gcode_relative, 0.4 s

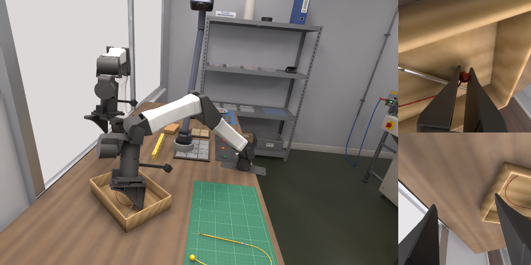R 258 -205 151, 16 -2 -99, 7 100 -1, 75. L 454 2 18, 42 12 -90, 70 59 41, 12. Camera 963 272 511, -90 -19 -38, -24 97 9

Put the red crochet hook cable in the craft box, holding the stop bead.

T2 G91 G1 X3.9 Y1.4 Z2.7 A0.2 B-1.1 C0.0 S28.4
